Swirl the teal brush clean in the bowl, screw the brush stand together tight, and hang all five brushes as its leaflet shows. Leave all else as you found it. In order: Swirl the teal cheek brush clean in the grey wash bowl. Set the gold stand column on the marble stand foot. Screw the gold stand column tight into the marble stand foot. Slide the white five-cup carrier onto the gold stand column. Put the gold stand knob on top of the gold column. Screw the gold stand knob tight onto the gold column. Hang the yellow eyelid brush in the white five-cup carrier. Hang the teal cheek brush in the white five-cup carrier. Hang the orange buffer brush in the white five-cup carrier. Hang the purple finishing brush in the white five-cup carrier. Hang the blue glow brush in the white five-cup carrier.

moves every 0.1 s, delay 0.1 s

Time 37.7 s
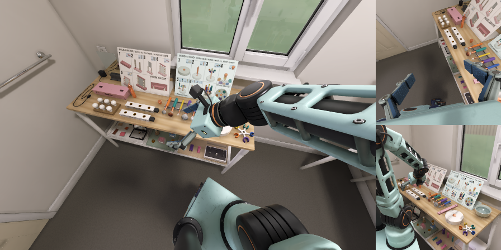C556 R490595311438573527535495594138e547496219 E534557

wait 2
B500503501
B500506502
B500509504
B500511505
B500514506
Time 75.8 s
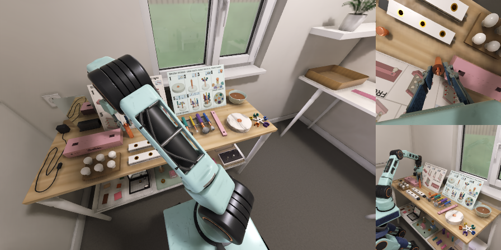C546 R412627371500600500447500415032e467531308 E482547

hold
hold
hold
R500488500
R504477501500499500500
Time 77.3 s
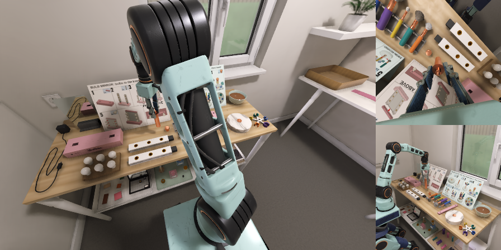C546 R462608378500600500475500403032e496510301 E482547

R553493507500490499500
R553494507500491499500
R555495508500491499500
R555495508500491499500
R555495507500491500500
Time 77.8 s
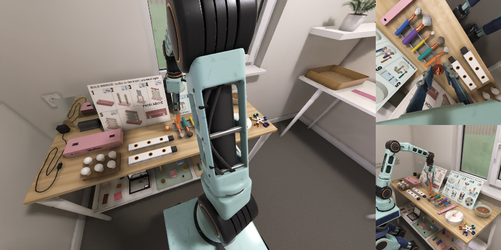C546 R491605382500600500493500400032e507506300 E482547

R555497507500491500500
R554498508500491499500e510500503
R554498508500490499500
R553498508500490499500
R554499507500491499500
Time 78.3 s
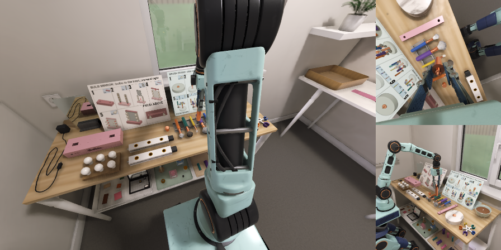C546 R521603386499600500512500401032e515506303 E482547

R555501507500491499500
R555501508501491499500
R554502508501491499500
R554503508500491499500
R554504508500491499500
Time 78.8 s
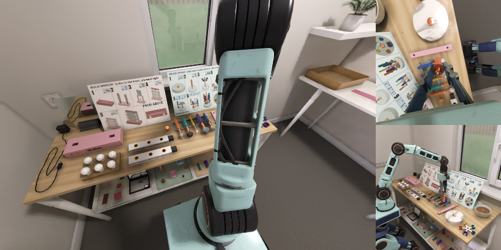C546 R551604390500600499529499404032e524510311 E482547

R553506508501490500500
R553508508501490500500
R551509508500491499500e520516520
R540509506500493499500
R526507504501495499500
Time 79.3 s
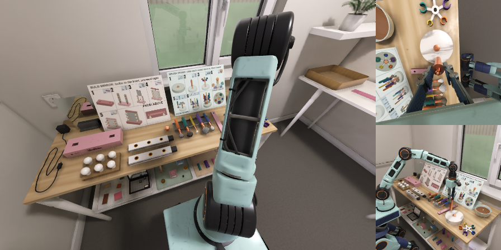C546 R576608394499600499544499410032e534516319 E482547

R512503502501497499500
hold
hold
hold
hold
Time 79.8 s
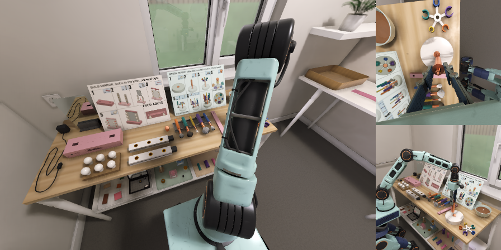C546 R581610395500600500547500412032e537518322 E482547

R506505505
R512509509
R510510507
R503507502
R499506500
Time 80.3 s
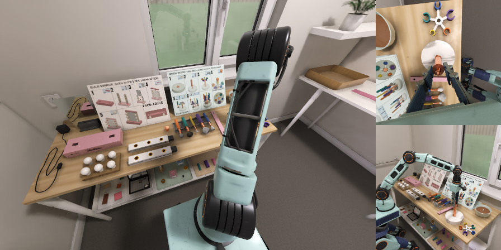C546 R585613397500600500547500412032e540522325 E482547

R499507500
R500508500
R500506500
R500503500
hold
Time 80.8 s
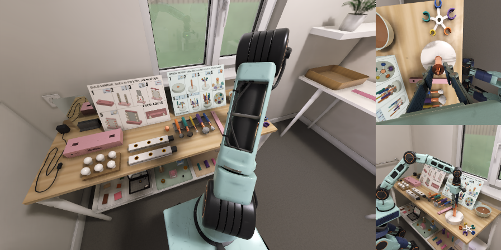C546 R585616397500600500547500412032e540522326 E482547

hold
R499502499500523500500
R499502499500546501500
R499502499500555501500e488504507
R499502498500556501500
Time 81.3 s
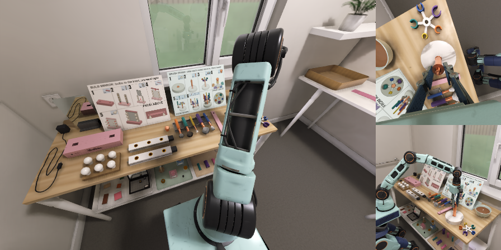C546 R585616397500600500494500400032e537523327 E482547

R499502498500555500500
R499502498500555500500
R499502498500555500500
R499502498500555500500e486506507
R499502497500555500500
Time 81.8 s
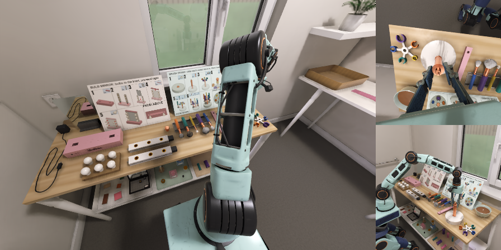C546 R585616398500600500417500444032e532525330 E482547

R499502497500556500500
R498502497500556501500
R498502497500556501500e487508509
R498502497499555501500
R497502497499555502500
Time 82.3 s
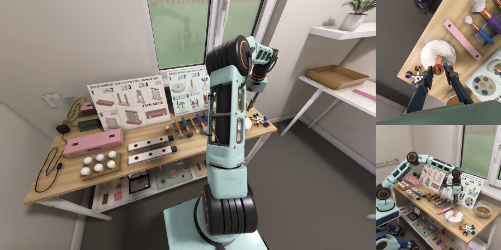C546 R585616398501600501415500552032e525530335 E482547

R497502497500556502500
R497502497500555501500e489510508
R497502498500555502500
R497502498500555502500
R497502498501555501500e489511508
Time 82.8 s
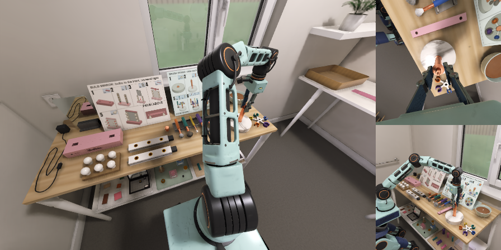C546 R585616397500600500502500600032e520535339 E482547

R496502498501556501500
R496502498500555501500
R497503499500555501500
R497503499500556501500e490514508
R497503499500556501500
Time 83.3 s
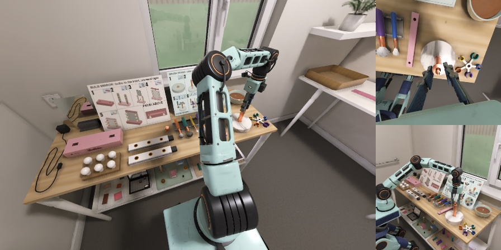C546 R585616397500600501588499548032e516541343 E482547

R497503499499555501500
R497503499499551501500
R497503499499532501500
R497503499500511501500
hold
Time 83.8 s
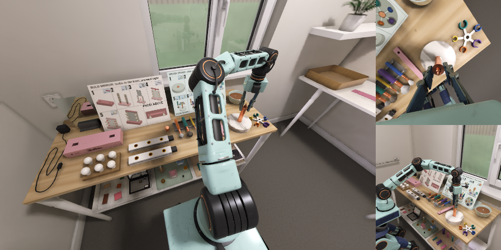C546 R585616397501600500598499482032e514545345 E482547

hold
R498503499499500501511
hold
hold
hold
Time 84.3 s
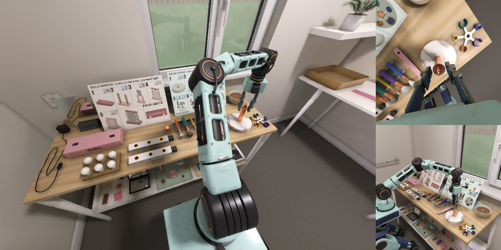C546 R585617397500600500598500481043e514545345 E482547

R500500500500497500500e499502501
R500500500500477500500e501498499
R500500500500456500500
R500499500500447500500
R500499500500446500500e505489494
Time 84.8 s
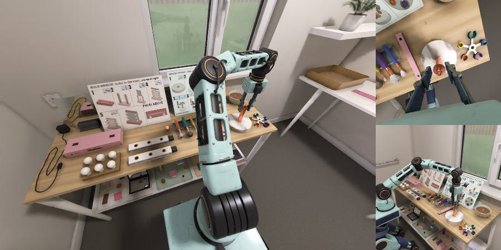C546 R584617397500600500594500535043e515542343 E482547

R500500500500446499500
R500500500500445499500
R500499500500445500500
R501500500500446500500e508491494
R500500500500446500500
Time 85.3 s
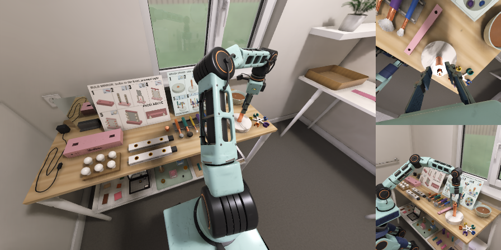C546 R584617397500600500528500596043e518537340 E482547

R499500500500446500500
R500499500500445499500
R501500500500446499500
R500500500500446500500e509493494
R500500500500445500500
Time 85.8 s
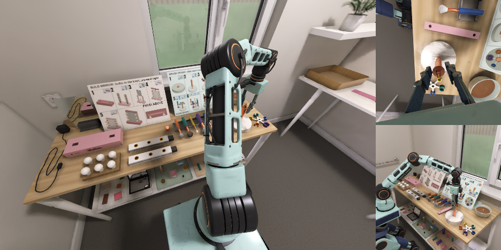C546 R585617397500600500425500566043e524530336 E482547

R500499501500445499500
R501499500500445499500
R500500500500445500500
R500500500500446500500e509495495
R500500500500446499500
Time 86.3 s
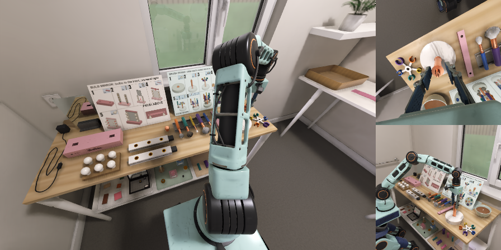C546 R585617397499600500405500469043e530526332 E482547

R499500500500445499500
R500500500500445499500
R501500500500446499500
R500500499499446500500
R500500500499445500500e509498495
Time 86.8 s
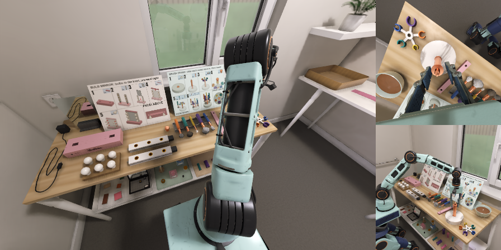C546 R585617397500600500469500405043e534524328 E482547

R500500500500446500500
R500500500500450500500
R501499500500468500500
hold
hold
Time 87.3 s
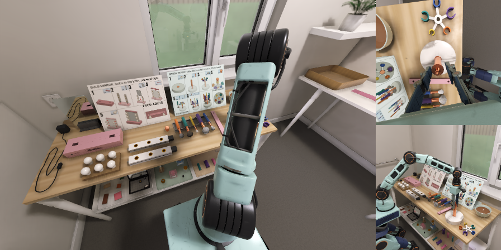C546 R585617397500600499547500412043e540523326 E482547

R500500500501500500474
hold
hold
hold
hold
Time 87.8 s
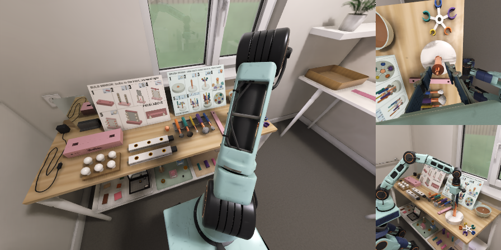C546 R585617397500600500547500412041e540522325 E482547

hold
hold
hold
R500500499499504500500
R500500499499523500500
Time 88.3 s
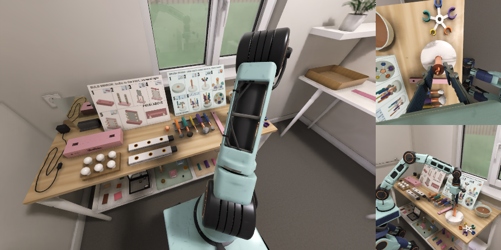C546 R585617397500600500545500411032e540522325 E482547

R500501499500544500500
R500501499499553500500e487504508
R500501499500555501500
R500501498500555501500
R500501498500554501500
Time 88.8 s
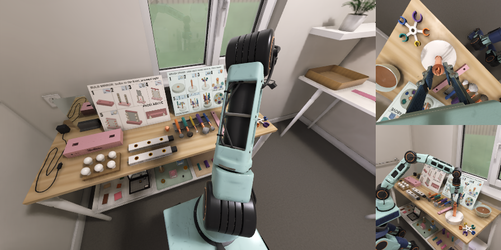C546 R584617397500600501455500411032e534524329 E482547

R500501497499556501500e487507508
R500501497499555501500
R499501497499555501500
R499501497499555501500
R498501496499555501500
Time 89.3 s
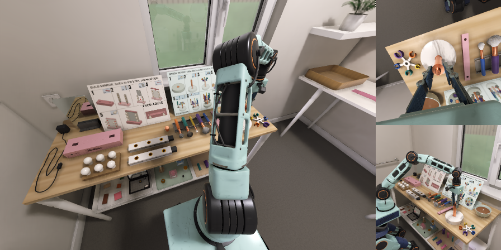C546 R585617398501600501400501493032e528527332 E482547

R498501496499555502500e488509508
R498501496500555502500e488510509
R499501497500555501500
R499501497500555502500
R498501497500556502500
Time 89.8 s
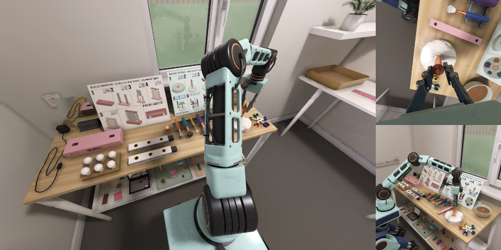C546 R585617397501600500443500583032e522532337 E482547

R498501498500555501500e490511508
R498501498501554501500
R498501498501555501500
R498501499501556501500e490512508
R498501499501554500500
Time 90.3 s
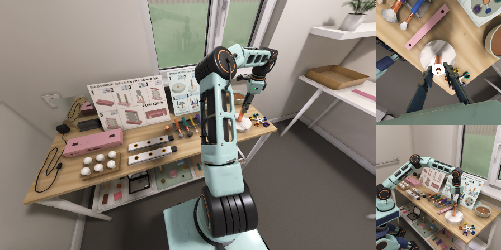C546 R585617397500600500543500590032e518538341 E482547

R498501499500554500500
R498501500500555500500
R498501500500555500500e491513507
R499501500500555500500
R499502500500551500511
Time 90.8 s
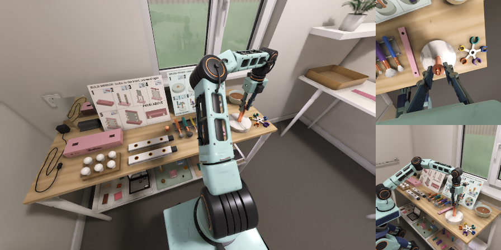C546 R585617397500600500598500519032e515543344 E482547

R499501500500531500500
R500501500500511500500
hold
hold
hold
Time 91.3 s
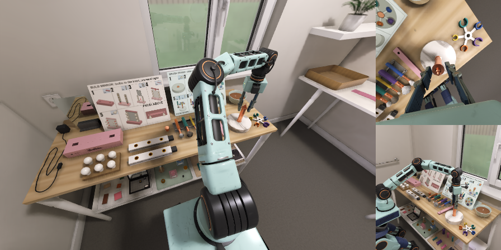C546 R585617397500600500598500480043e513545345 E482547

R500500501500477500500e501498499
R500500501500454500500
R500500500500446500500
R500499499500445499500e504489494
R500500500500446499500
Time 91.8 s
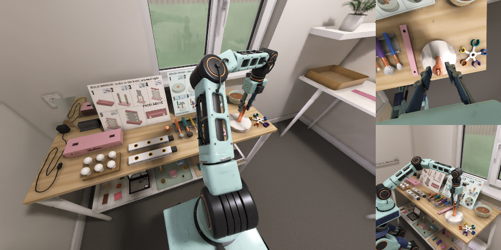C546 R585617397500600500584500553043e515541343 E482547

R500500500500446500500
R501499500500445500500
R500499500500445500500e507490494
R499500501500446499500
R500500500500445499500
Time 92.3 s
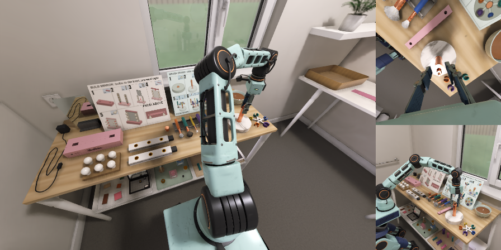C546 R584617397500600500497500600043e519535339 E482547

R501500499500446500500
R500500500500445500500
R500500501500445499500e509493494
R500499500500445499500
R500499500500445500500
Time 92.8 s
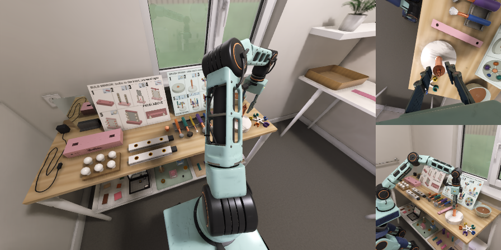C546 R585617397500600500413500548043e525529335 E482547

R500500499499445500500
R500500500500446499500e509493494
R500500501500446499500
R500500500500446500500
R500500500500445500500
